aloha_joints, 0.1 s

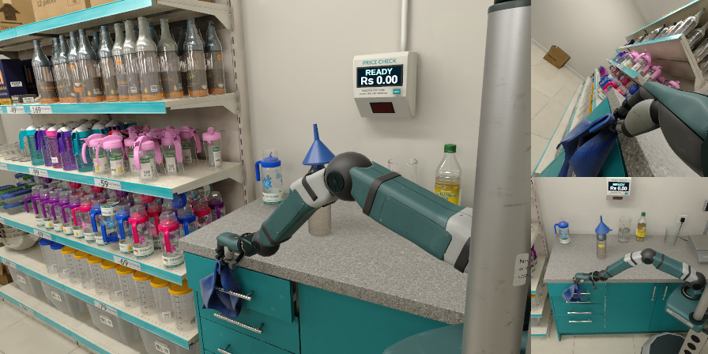R joints -30 62 73 -24 0, 748 408 903, 46 26 -85, 74 42 53, 0, tips 14 39 125, 21 53 126, 4 49 125. Torso joints 638. Camera -354 455 1449, 95 -17 -26, -20 -98 -6
[-0.516, 1.089, 1.271, -0.419, 0.001, 0.00, 0.014, 0.039, 0.125, 0.021, 0.053, 0.126, 0.004, 0.049, 0.125, 0.638]

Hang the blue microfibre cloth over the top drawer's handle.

[-0.520, 1.158, 1.236, -0.453, 0.003, 0.00, 0.021, 0.081, 0.100, 0.018, 0.022, 0.109, 0.005, 0.036, 0.117, 0.638]
